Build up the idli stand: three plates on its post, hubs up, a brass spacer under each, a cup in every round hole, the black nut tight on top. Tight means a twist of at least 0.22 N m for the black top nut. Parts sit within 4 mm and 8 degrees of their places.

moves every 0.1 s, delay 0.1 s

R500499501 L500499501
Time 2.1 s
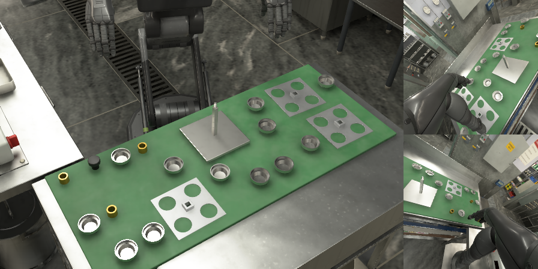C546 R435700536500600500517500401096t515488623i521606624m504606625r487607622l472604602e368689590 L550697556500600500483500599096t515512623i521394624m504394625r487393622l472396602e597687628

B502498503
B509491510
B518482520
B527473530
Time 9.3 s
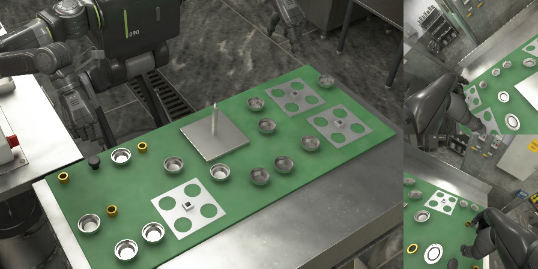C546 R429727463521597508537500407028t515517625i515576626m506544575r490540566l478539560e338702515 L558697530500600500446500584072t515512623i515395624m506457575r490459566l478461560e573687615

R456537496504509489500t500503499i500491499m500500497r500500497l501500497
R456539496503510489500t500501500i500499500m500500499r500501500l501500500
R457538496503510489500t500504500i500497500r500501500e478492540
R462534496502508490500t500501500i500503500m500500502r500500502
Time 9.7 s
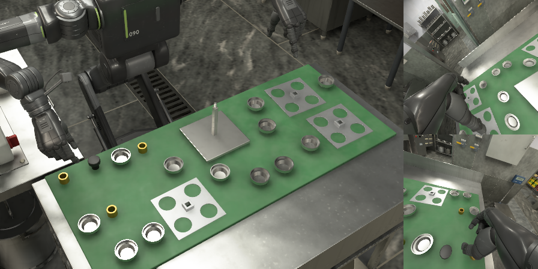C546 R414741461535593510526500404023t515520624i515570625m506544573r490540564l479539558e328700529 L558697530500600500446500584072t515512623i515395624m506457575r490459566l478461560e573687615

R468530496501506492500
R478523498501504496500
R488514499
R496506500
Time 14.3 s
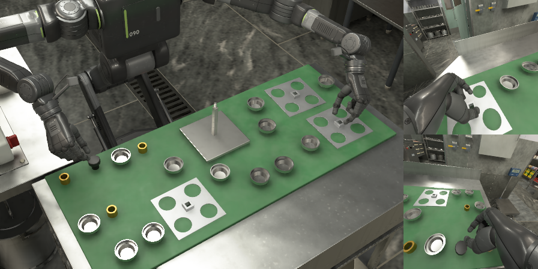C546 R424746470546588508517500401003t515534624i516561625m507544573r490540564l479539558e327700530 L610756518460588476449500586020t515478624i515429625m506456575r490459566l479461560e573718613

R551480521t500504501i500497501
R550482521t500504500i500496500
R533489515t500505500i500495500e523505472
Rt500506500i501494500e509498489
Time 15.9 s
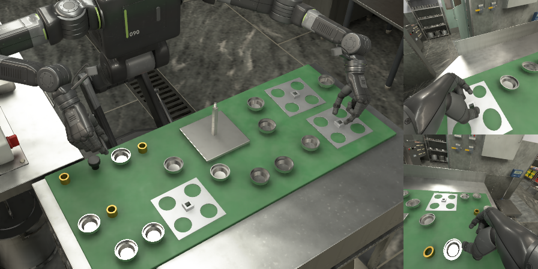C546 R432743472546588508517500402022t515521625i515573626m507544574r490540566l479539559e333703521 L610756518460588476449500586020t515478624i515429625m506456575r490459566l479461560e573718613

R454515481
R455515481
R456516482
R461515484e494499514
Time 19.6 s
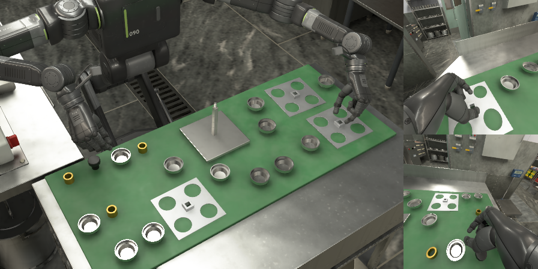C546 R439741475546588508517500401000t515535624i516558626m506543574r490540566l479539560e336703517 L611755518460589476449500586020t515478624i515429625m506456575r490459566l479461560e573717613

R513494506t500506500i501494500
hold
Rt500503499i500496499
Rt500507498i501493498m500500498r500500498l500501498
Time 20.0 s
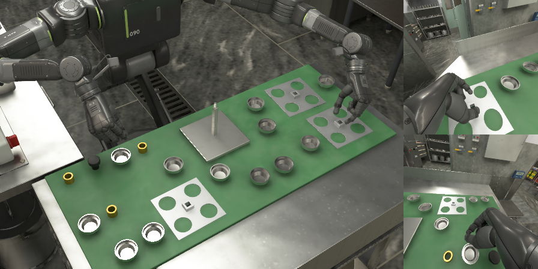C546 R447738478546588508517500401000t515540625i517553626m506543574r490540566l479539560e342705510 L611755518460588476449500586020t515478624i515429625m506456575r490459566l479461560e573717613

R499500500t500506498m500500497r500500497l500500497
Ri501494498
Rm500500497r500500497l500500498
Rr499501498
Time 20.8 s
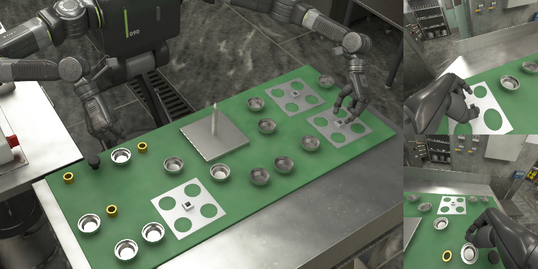C546 R446739477546588508517500402000t515539625i517552626m506543571r490540562l479539557e340704512 L611755518460588476449500586020t515478624i515429625m506456575r490459566l479461560e573717613

R463510487t500483500i499516500r500500502l500500502
R453514482t500491500i499510498r500500502l500500502
R449516480i500505498
R448517479r500500501
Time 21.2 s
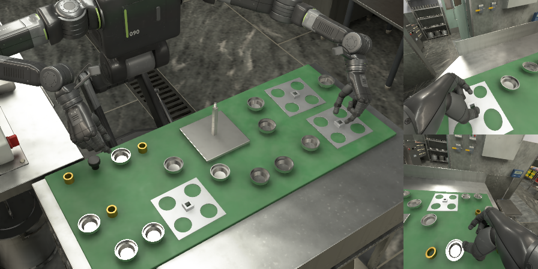C546 R430744471546588508517500402021t515521624i515571626m506543574r490540565l479539559e330701526 L611755518460588476449500586020t515478624i515429625m506456575r490459566l479461560e573717613

R449517480
R454517482
R462515486e493496516
R475512491
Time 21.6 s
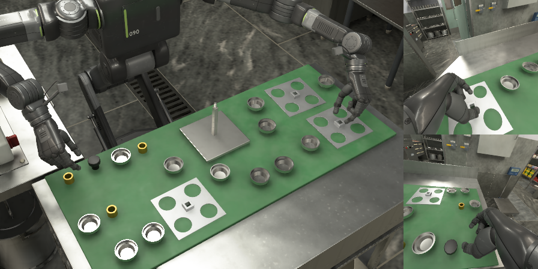C546 R411751464546588508517500402023t515521625i515573625m506543574r490540566l479539560e325697535 L611755518460588476449500586020t515478624i515429625m506456575r490459566l479461560e573717613

R486508495
R495504498
hold
R500499501
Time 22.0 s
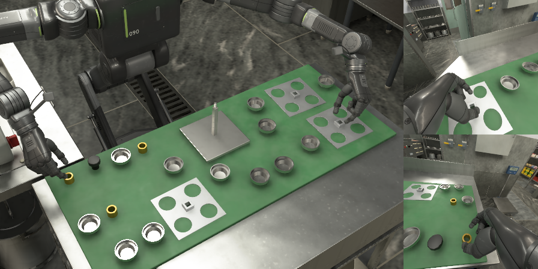C546 R406754461546588508517500402023t515521625i515573625m506543574r490540566l479539560e324697536 L611755518460588476449500586020t515478624i515429625m506456575r490459566l479461560e573717613

hold
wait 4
R499499501
hold
hold
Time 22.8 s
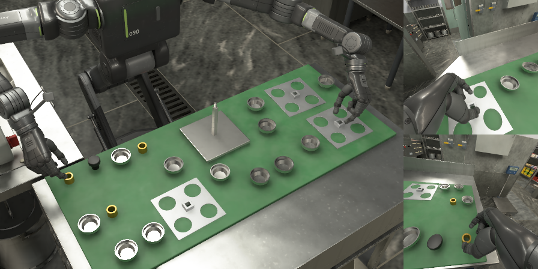C546 R406754461546588508517500402023t515521625i515573625m506543574r490540566l479539560e324697537 L611755518460588476449500586020t515478624i515429625m506456575r490459566l479461560e573717613

hold
R501509500 L501498503
R502519499 L502497505
R502522500 L502497505
R501518500t500504500i499499501 L501498505
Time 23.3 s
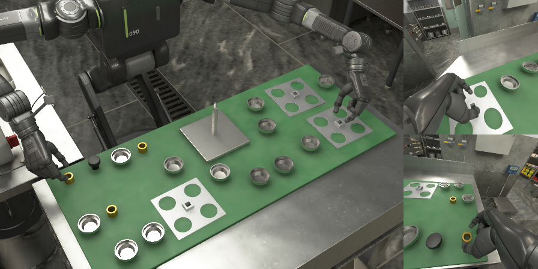C546 R406759461546588508517500402023t515521625i515573625m506543574r490540566l479539560e325698535 L611755519460589476449500586020t515478624i515429625m506456575r490459566l479461560e573717614

R500511501t500506500i499497501
R500505500t500506500i500496500
Rt500505500i500493500
Rt500505500i500493500
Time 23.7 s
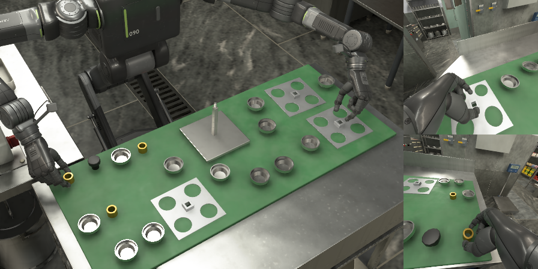C546 R406763461546588508517500402017t515526625i515571626m506543574r490540566l479539560e325698534 L611754520460589476449500586020t515478624i515429625m506456575r490459566l479461560e573717615

Rt500499500
Rt500502499i500497499
Rt500507498i501493498m500500499r500500499l500500499
Rt501511497i501491497m500500497r500500497l501500497
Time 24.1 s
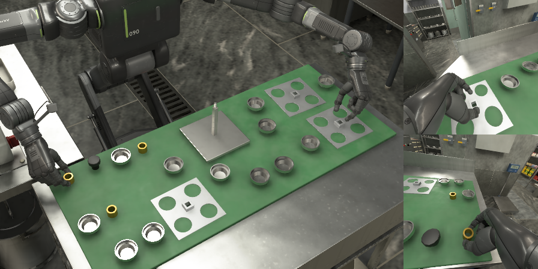C546 R406764461546588508517500402014t515526625i515567626m506543574r490540566l479539560e325698534 L611754520460588476449500586020t515478624i515429625m506456575r490459566l479461560e573717615

hold
R500498501m500500497r500500497
R500494501m500500497r500500497l501500497
R502489502t501509498m500500497
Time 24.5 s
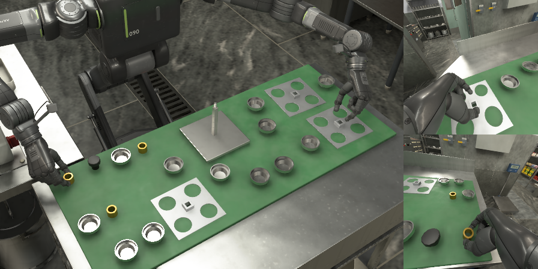C546 R406763461546588508517500402012t515528624i515566625m506543571r490540562l479539557e325698534 L611754520460588476449500586020t515478624i515429625m506456575r490459566l479461560e573717615

R508481504m500500497r500500497
R516474507m500500497r500500497l500500498
R527469512
R536468516m500500497r500501498l500501498 L501499501
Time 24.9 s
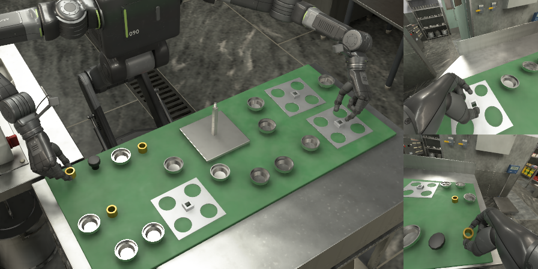C546 R409757462546588508517500401012t515528624i515566625m506543567r490540559l479539554e325698534 L611754520460589476449500586020t515478624i515429625m506456575r490459566l479461560e573717615

R543470519
R547473520
R548477521m500501498r499501499l500501499
R549478521
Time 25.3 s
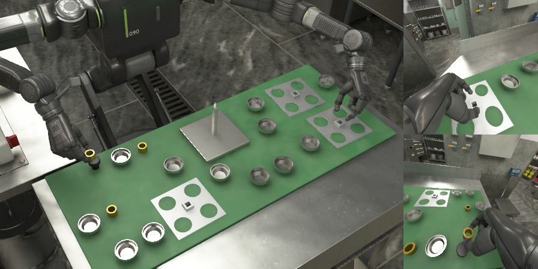C546 R425746469546588508517500401012t515528624i515566625m506543564r491541558l479540552e329700527 L611754520460588476449500586020t515478624i515429625m506456575r490459566l479461560e573717615

R549481521
R550481522r500501499l500501499e536508458
R551483522
R550483522
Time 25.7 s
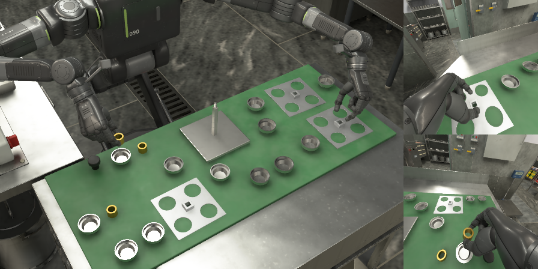C546 R448737479546588508517500401012t515528624i515566625m506544563r490542556l478541551e345705507 L611754520460589477449500586020t515478624i515429625m506456575r490459566l479461560e573717614

R550485523
R550485523
R551486523
R551487522e564493475
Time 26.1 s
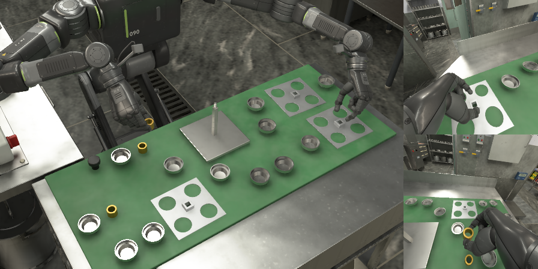C546 R466732486546588508517500401012t515528624i515566625m506544563r490542556l478542551e362706496 L612754520460589476449500586020t515478624i515429625m506456575r490459566l479461560e573717615

R551488522
R550489522
R550490523
R549490522
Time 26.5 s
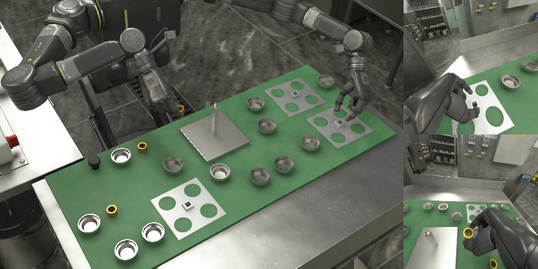C546 R487727495546588508517500401012t515528624i515566625m506544563r490542556l478542551e388703487 L612755520460588476449500586020t515478624i515429625m506456575r490459566l479461560e573717615

R544492520
R538494517 L498498500
R526497512
R515500508
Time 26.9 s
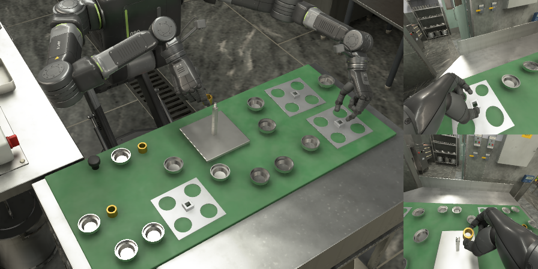C546 R506725503546589508517500402012t515528624i515566625m506544563r490542556l478542551e411700488 L612755520460588476449500586020t515478624i515429625m506456575r490459566l479461560e573717615

R506500503
hold
hold
R498499501
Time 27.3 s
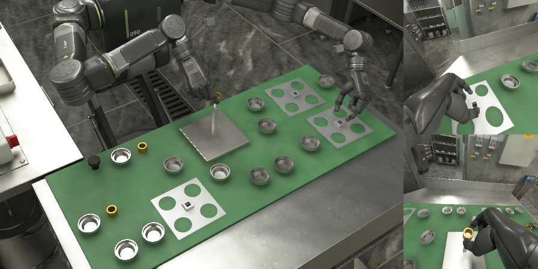C546 R510725505546588508517500401012t515528624i515566625m506544563r490542556l478542551e416700488 L612754520460588476449500586020t515478624i515429625m506456575r490459566l479461560e573717615

hold
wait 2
R497499500 L497497501
hold
R497498500
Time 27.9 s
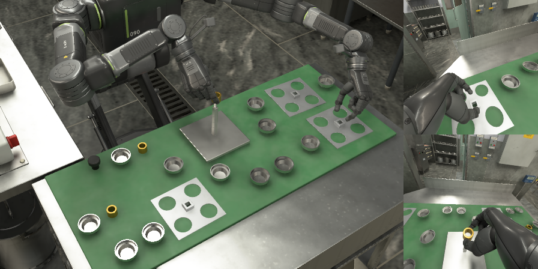C546 R510725505546588508517500402012t515528624i515566625m506544563r490542556l478542551e416700488 L612754520460588476449500586020t515478624i515429625m506456575r490459566l479461560e573717615

R498498500
hold
hold
R498504501
R498509502
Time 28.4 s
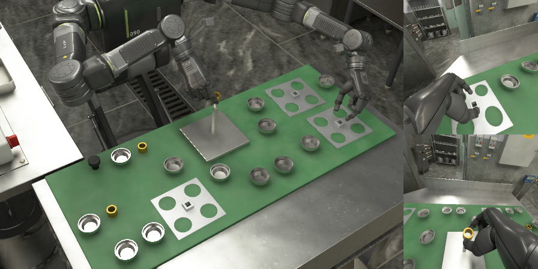C546 R510725505546588508517500402012t515528624i515566625m506544563r490542556l478542551e416700488 L611754520460588476449500586020t515478624i515429625m506456575r490459566l479461560e573717615

R498512502
R499512502
R499510501
R499508501
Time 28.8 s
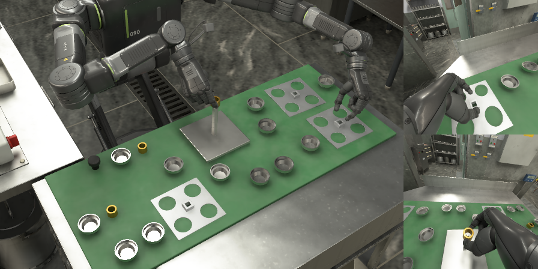C546 R510730505546588508517500401012t515528624i515566625m506544563r490542556l478542551e415702488 L611754520460588476449500586020t515478624i515429625m506456575r490459566l479461560e573717615

R498505500
R498504500
hold
R499500501
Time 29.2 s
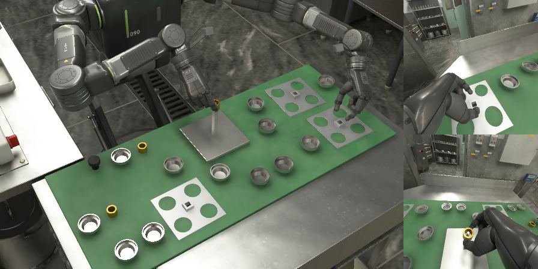C546 R510733505546588508517500402012t515528624i515566625m506544563r490542556l478542551e415704488 L611754520460588476449500586020t515478624i515429625m506456575r490459566l479461560e573717615

hold
hold
hold
R498504500t501512497i502488497m500501500r500501500 L498507500500499500500
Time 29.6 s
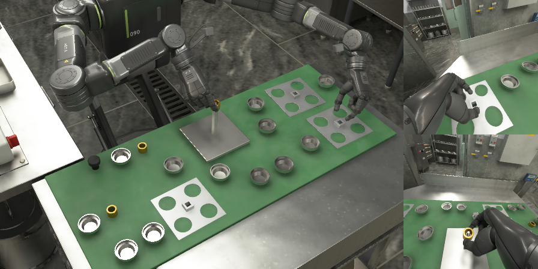C546 R510733505546588508517500402012t515528624i515566625m506544563r490542556l478542551e415704488 L611754520460588476449500586020t515478624i515429625m506456575r490459566l479461560e573717615

R498511500t501513497i502487497 L498515500
R498523500 L499519500
R499532500 L499517500
R499538500 L499512500
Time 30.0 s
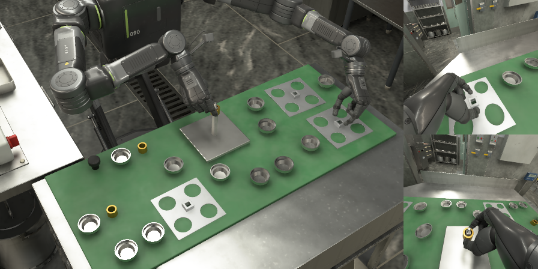C546 R510739505546588508517500402012t515529624i515566626m506545563r490543556l478542551e415707488 L611760520460588476448500586020t515478624i515429625m506456575r490459566l479461560e573719615

R499539501 L498506500t500497500i500503500
R498535501 L498502500t500495500i500505500
R498528500 L498501500i500505500
R498519500 Lt500496500i500505500
